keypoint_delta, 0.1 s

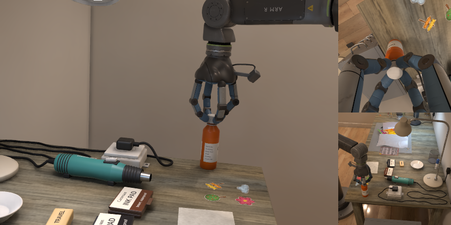R 121 235 938, 0 100 1, -98 0 -22, 19, tips 0 -18 144, 18 -4 143, 4 17 143, -16 3 143. Camera 1116, 2 24 97, 100 -6 0

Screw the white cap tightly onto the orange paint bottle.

R499506500489501495515501501t500500500i500500500m500500500r500500500
